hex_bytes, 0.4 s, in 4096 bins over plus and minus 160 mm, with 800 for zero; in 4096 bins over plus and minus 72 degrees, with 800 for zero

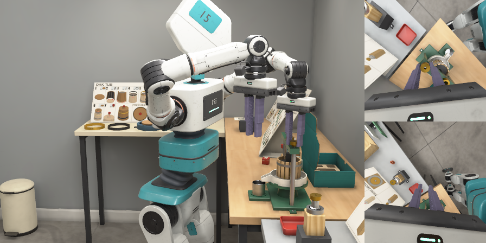R 213 327 1288, 0 100 -1, -67 1 74, 22. L 397 423 1514, 1 100 0, -71 0 70, 31. Base. Camera 679, 0 22 98, 100 1 0

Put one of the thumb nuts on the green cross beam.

800800800800800800D43800800802807800CF4FFF800800800
